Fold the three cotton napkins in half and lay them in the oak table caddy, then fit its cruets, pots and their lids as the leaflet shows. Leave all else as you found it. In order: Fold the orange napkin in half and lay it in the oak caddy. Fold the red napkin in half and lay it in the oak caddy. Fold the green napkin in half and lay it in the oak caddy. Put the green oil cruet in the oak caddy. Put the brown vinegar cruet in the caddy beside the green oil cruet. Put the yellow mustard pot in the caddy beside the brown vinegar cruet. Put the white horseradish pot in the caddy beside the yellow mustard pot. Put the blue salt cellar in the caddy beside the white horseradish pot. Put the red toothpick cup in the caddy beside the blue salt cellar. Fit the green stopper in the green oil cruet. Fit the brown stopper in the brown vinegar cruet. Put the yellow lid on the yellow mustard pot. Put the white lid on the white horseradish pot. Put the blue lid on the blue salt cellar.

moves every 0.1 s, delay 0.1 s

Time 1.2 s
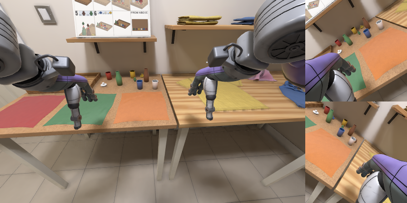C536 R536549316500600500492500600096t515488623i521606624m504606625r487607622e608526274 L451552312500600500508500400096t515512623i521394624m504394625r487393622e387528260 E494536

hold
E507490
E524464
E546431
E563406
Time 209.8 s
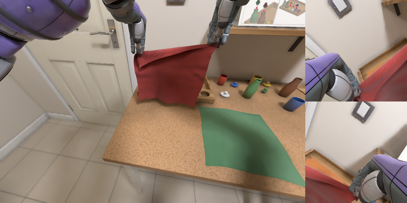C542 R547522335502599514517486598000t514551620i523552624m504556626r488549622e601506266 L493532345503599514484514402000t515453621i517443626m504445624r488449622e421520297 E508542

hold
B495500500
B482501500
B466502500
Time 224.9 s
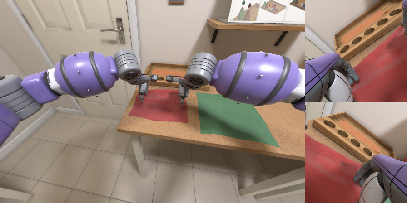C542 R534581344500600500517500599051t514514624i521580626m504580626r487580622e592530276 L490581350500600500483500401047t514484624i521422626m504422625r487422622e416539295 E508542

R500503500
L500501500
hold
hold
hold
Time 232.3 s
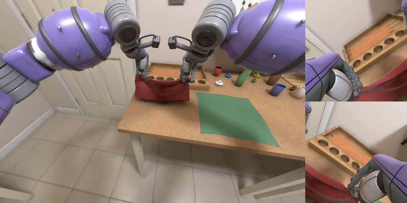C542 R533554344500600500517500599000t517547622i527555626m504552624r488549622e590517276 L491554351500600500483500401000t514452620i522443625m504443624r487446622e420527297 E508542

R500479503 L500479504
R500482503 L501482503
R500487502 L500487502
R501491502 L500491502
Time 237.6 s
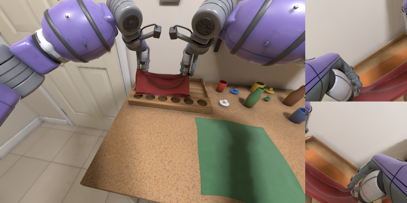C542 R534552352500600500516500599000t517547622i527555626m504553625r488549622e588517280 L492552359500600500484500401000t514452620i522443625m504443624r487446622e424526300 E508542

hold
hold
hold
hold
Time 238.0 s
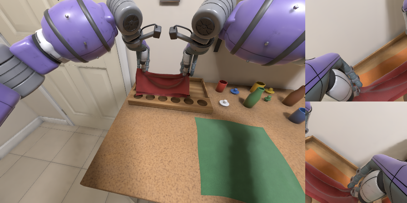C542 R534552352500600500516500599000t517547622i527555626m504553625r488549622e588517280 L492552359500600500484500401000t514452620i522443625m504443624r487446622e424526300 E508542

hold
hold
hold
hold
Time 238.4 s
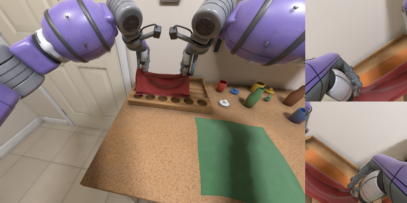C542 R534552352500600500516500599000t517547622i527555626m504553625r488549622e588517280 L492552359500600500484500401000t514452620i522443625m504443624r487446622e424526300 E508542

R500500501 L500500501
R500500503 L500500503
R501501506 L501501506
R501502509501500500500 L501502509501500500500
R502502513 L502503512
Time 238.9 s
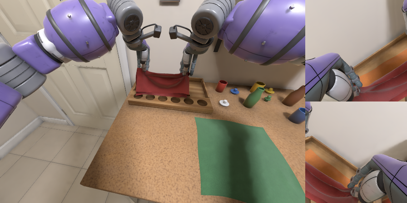C542 R534552354500600500516500599000t517547622i527555626m504553625r488549622e587517281 L492552361500600500484500401000t514452620i522443625m504443624r487446622e425526300 E508542

R502503516501500500500 L502503515502500500500
R502504516502500500500 L502503516
R502504516 L502504517
R502504516 L502504516501500499500
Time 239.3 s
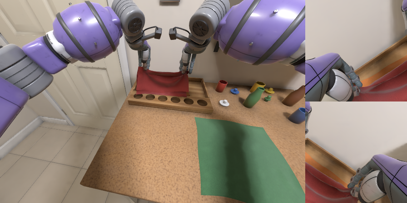C542 R535554361500600502516498599000t517547622i527555626m504553625r488549622e585518282 L492554368500600501484501401000t514452620i522443625m504443624r487446622e428526301 E508542

R502504516501500499500 L502504516502500499500
R502504513 L502503514
R502503510 L502503510
R501502507501500500500 L501502506501500500500
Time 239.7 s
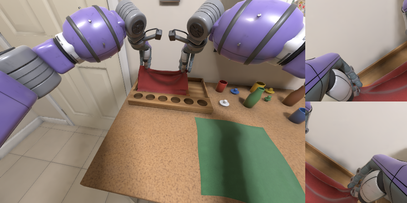C542 R536555367501600502516498599000t517547622i527555626m504553625r488549622e581519284 L494555374501600503484503401000t514452620i522443625m504443624r487446622e432527303 E508542

R500501505 L500502504
L500501502
hold
hold
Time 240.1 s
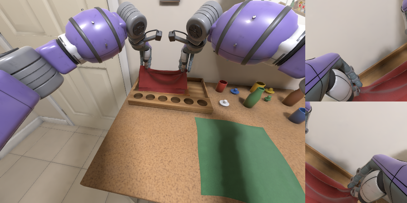C542 R536556369501600503516497599000t517547622i527555626m504553625r488549622e580519285 L494556376501600503484504401000t514452620i522443625m504443624r487446622e433528303 E508542

hold
hold
R500501499 L500501500
R500502499 L500503499
R500505498501500500500 L500506498501500500500
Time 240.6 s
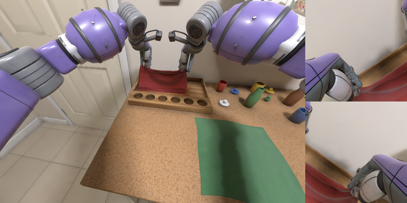C542 R536556368501600503516497599000t517547622i527555626m504553625r488549622e580519285 L494556376501600504484504401000t514452620i522443625m504443624r487446622e433528303 E508542

R500508498 L500508497
R500511498502500500500 L500510498502500500500
R500513499502500500500 L499512499502500500500
R500512501502500500500 L500512501502500499500
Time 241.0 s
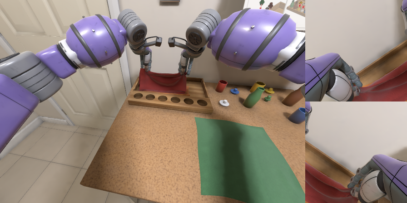C542 R536560368501600506516494599000t517547622i527555626m504553625r488549622e582521284 L494560375501600506484506402000t514452620i522443625m504443624r487446622e431530303 E508542

R500510502502500499500 L500510502502500499500e496503499
R500507502502500499500 L500507502
R500504501 L500504501501500500500
hold
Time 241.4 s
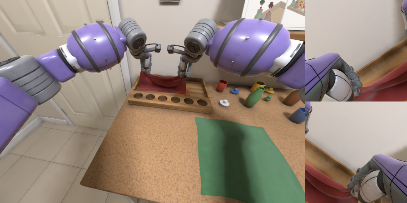C542 R536563368502600508516492598000t517547622i527555626m504553625r488549622e582523284 L494563375502600508484508402000t514452620i522443625m504443624r487446622e430531302 E508542

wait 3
R501501501 L500501501
R501502502501500500500 L500502503501500500500
R501505504 L500504504
R501507506501500500500 L500507506501500500500
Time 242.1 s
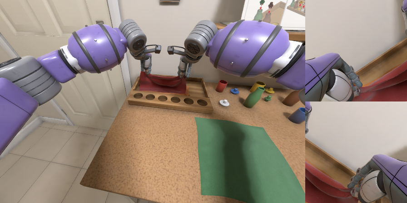C542 R536564369502600509516491598000t517547622i527555626m504553625r488549622e582524284 L494564376502600509484509402000t514452620i522443625m504443624r487446622e430532302 E508542

R501509509502500500500 L501510509502500500500
R501511511503500500500 L501511511503500500500
R502512511503500499500 L501512511503500499500
R502511511503500499500 L501511511503500499500
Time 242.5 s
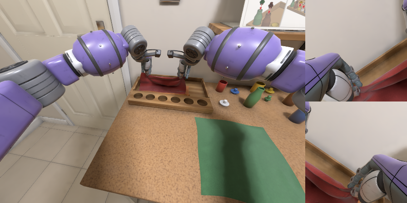C542 R537568372502599511516488598000t517547622i527555626m504553625r488549622e581526285 L494568380502599512484512402000t514452620i522443625m504443624r487446622e431534302 E508542

R503511511504500500500 L501511511503500499500
R503512511504500500500 L501512512504500500500
R502512511503500499500 L501512511504500500500
R501512511503500499500 L501512511503500499500
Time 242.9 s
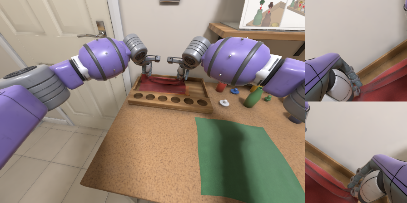C542 R538572377502599516516484597000t517547622i527555626m504553625r488549622e580529286 L494572385503599516484516403000t514452620i522443625m504443624r487446622e433537303 E508542

R502511509503500500500 L500510509503500499500
R502509507502500500500 L500508507
R501505504 L500506504
R501503502501500500500 L500503503501500500500
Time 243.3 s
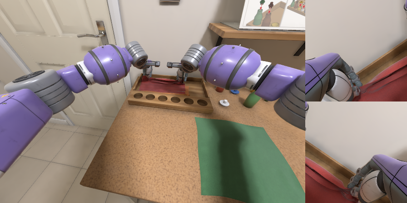C542 R539577381503598520516480597000t517547622i527555626m504553625r488549622e577532286 L495577389503598520484520403000t514452620i522443625m504443624r487446622e435540303 E508542

L500501501
hold
R500500500
hold
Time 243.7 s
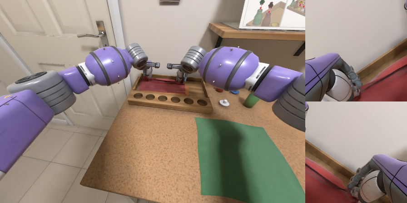C542 R539578382503598520516479597000t517547622i527555626m504553625r488549622e577533286 L495578389503598521484521404000t514452620i522443625m504442624r487446622e435540303 E508542

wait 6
R500500501t502522488i493482492m500493496 L500500501t504481491i498517493
Rt500512494i493489495m500496498r500503500 Lt503492496i498511496m500503499r500498500
R500500501t499495501i493499498m500504500r500510500 L500500502t501507502i499502499m500499501r500495500
R500500501t498490503i493503500m500504501r500507500 L500500502t501514504i499498500m500498501r500494500
R501500502t499482503i498506499m500510501r500507499 Lt501519504i499494500m500494501r500492500
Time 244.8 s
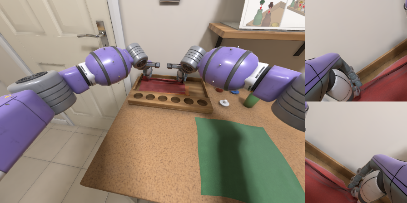C542 R539578382503598520516479597000t516547622i524556626m504553624r488552622e577533287 L495578390503598521484521404000t514453621i522442625m504442624r487445622e435540303 E508542

Rt500487502i498503500m500505501r500503500 L501499501t501513503i499495501m500497501r500496500
R500499501t500490500i499507500m500507500r500508500 Lt500509500i500493500m500494500r500494500
R500499501t500494500i499506500m500505500r500508500 L500500501t500504500i500496500
Rt500497500 L500500501
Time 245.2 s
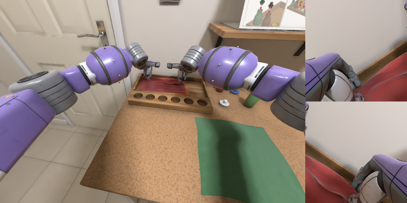C542 R539578383503598520516480597015t515531625i520561625m504561626r488560622e577533287 L495577390503598521484521404018t515470625i521437625m504438625r487437622e436540303 E508542

R500500501r500503500
Ri501501500 Lr500499500
hold
Rm500501500r500501500 Lr500499500
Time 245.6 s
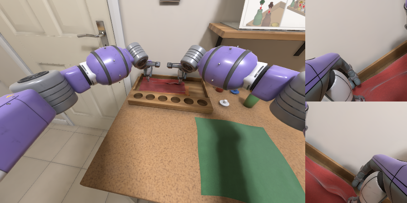C542 R539577383503598520516479597023t515528624i521566625m504566625r487566621e576533287 L495577391503598521484521404023t515473625i521434625m504434625r487434622e436540303 E508542

R500500501 L500500502
R500500503501500499500t500499500i500501500 L500500504t500501500i500499500m500499500r500499500
R501498507t500498500m500501500r500501500 L501498506501500500500i500498500m500498500r500499500
R501495509502500500500t500499500 L501495509502500499500i500499500m500499500
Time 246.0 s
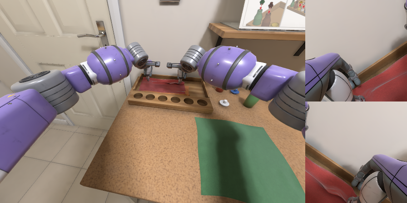C542 R539577384504598521515479596024t515527624i521566625m504567625r487567621e576533287 L495577392503598521484521404024t515473625i521434625m504434625r487433622e437540303 E508542

R501489509t500498500i500502500m500502500r500502500 L502489509502500499500t500502500i500498500m500498500r500498500
R501483508502500500500t500499500i500501500m500501500r500501500 L501483507502500500500t500501500i500499500m500499500r500499500e505489502
R500479503t500498500i500502500m500502500r500502500 L500479502t500502500i500498500m500498500r500498500
R500478496499500500500m500501500r500501500 L499478496499500500500t500501500i500499500m500499500r500499500
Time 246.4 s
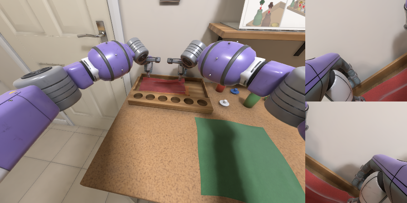C542 R539572388503597523516476596027t515526625i521568625m504568625r487569621e573531288 L495572395504597523484524404027t515475625i521432625m504432625r487431622e439538304 E508542

R499481489496500500500m500501500r500501500 L499481490497500500500i500499500m500499500r500499500
R499480485495501500500 L498481486496500501500t500501500i500499500r500499500
R498484484495500501500t500498500i500502500m500502500r500502500 L498484484495500501500t500502500m500499500r500499500
R497486484496500501500t500499500i500501500m500501500r500501500 L498485483495500501500t500501500
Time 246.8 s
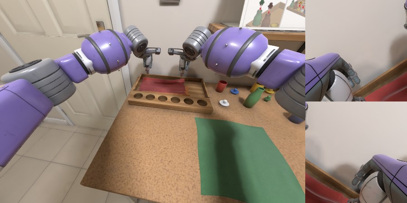C542 R539564383503598519516481597030t515525624i521569625m504569626r487570622e575526287 L495564390503598519484520403030t515476625i521431625m504431625r487430622e437534304 E508542

R498488483496500501500t501498500i500502500m500502500r500502500 L497487483496500501500t500502500i500498500m500498500r500498500
R498488482496500500500m500501500r500501500 L497489483496500501500t500501500i500499500m500499500r500499500
R498488482496500500500t500497500i500502500m500502500r500502500 L498489482496500501500t500503500i500497500m500498500r500498500
R497489481496500501500t500499500i500501500m500501500r500501500 L498489481496500501500t500501500i500499500m500499500r500499500e491490498
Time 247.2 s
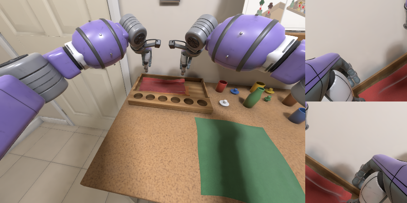C542 R538559375503599513516486598034t515523624i521571625m504571626r487572622e579522286 L494559383502599514484514402033t515477624i521429625m504429625r487428622e434531303 E508542

R497490479496500501500t500497500i500503500m500503500r500503500 L498491479496500500500t500503500i500497500m500497500r500497500
R497492479496500501500t500499500i500501500m500501500r500501500 L497492479496500500500t500501500i500499500m500499500r500499500
R497494481496500500500t500497500i500502500m500502500r500502500 L497494480496500501500t500503500i500498500m500497500r500498500
R498496484497500500500t500499500 L497496483496500501500t500501500m500499500
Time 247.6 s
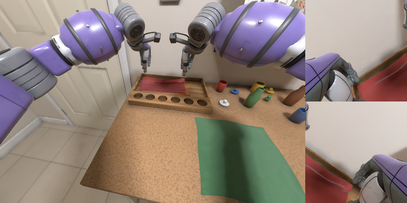C542 R537555366501600508516492598038t515520624i521573625m504573626r487574622e583520283 L493554374502600509484509402037t515479624i521427625m504427625r487426622e429528302 E508542

R499497488498500500500t500498500i500502500m500502500r500502500 L499498489t500502500i500498500m500498500r500498500
R499499492 L499498493i500499500
R499500496499500501500 L499499496499500500500
hold
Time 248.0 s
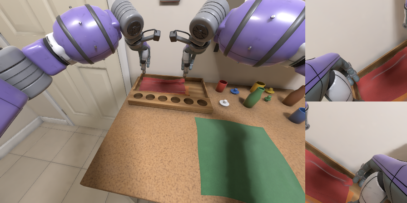C542 R536554362501600506516494598042t515519624i522575625m504575626r487576622e585518282 L492554369501600506484506402041t515481624i521425625m504425625r487424622e427527301 E508542

hold
R501501503t500501500i499499500m500499500r500499500
R501502505501500499500t500505499m500498499r500496500
R501505508t501511498i499495499m500496499
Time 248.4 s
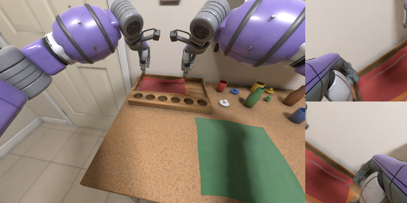C542 R536554362501600505516494598041t515519624i521575625m504575626r487575622e585519282 L492554369501600505484505401041t515481624i521425625m504425625r487424622e427527301 E508542

R502508512502500500500t500505500i500496500m500495500r500496500
R503512517503500500500i500496501r500496500
R503515520504500499500t500500501i501497501m500496500r500495500
R503517521504500499500t500502500i500496500m500495500r500495500
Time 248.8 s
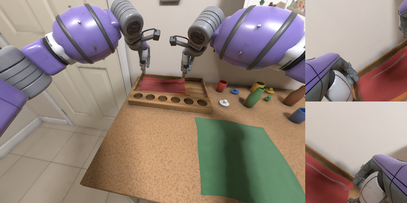C542 R537558368501600509516491598030t515525624i521571626m504570625r487570622e583520283 L492553369501600505484505401041t515481624i521425625m504425625r487424622e427527301 E508542

R504518520503500499500t500503500i500494500m500495500r500495500
R503519519502500499500t500504500i500494500m500495500r500495500
R503520519502500500500i500495500m500495500r500495500
R502522519t500504500i500496500m500496500
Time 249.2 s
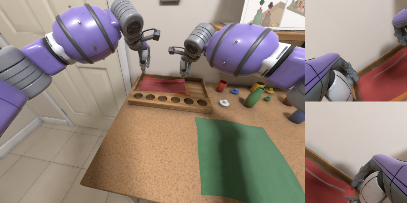C542 R539566377503599512516488598021t515529624i521564626m504564625r487564622e579525286 L492554369501600505484505401041t515481624i521425625m504425625r487424622e427527301 E508542

R503522517t500504500i500496500m500496500r500497500
R502520514
R502517511t500503499i500497499r500499500
R501511507t500507498i500495498m500498499
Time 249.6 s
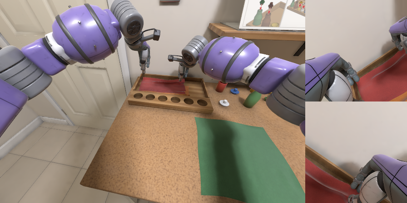C542 R539574384502599513516487598012t516533624i521560626m504560625r487560622e573530288 L492554369501600505484505401041t515481624i521425625m504425625r487424622e427527301 E508542

R500508504t499500500i500499500m501500500
R500503502t500502500i500498500m500499500r500494500
Rt500505498i500497499m500498499
Rt500499501i500502500m500501500r500501500
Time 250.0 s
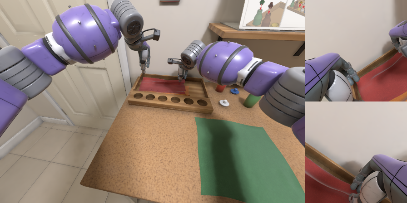C542 R540577385502599513516487598007t515535623i521557625m504559625r487557622e571532289 L492554369501600505484505401041t515481624i521425625m504425625r487424622e427527301 E508542

hold
hold
hold
R501501501
R501502502
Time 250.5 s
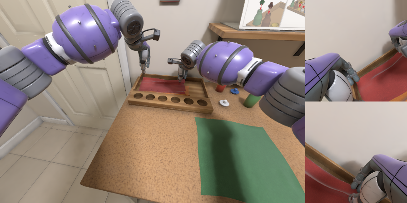C542 R540577385502599513516487598010t515534624i521559625m504560625r487560622e571532289 L492554369501600505484505401041t515481624i521425625m504425625r487424622e427527301 E508542

R500503503
R500504504
R500506505
R500507505
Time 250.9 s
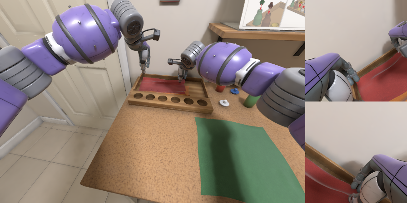C542 R540578387502599513516487598010t515534624i521559625m504560625r487560622e570532289 L492554369501600505484505401041t515481624i521425625m504425625r487424622e427527301 E508542

R501507504
R501506503
R500505501
R500505501
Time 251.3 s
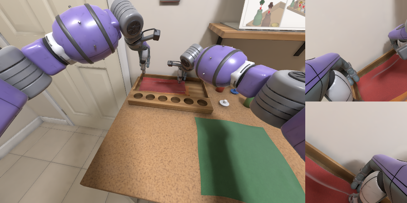C542 R540581388502599513516487598010t515534624i521559625m504558624r487560622e567534290 L492553369501600505484505401041t515481624i521425625m504425625r487424622e427527301 E508542

R500505501m500502501
Rm500504502
hold
R501502501m499506503
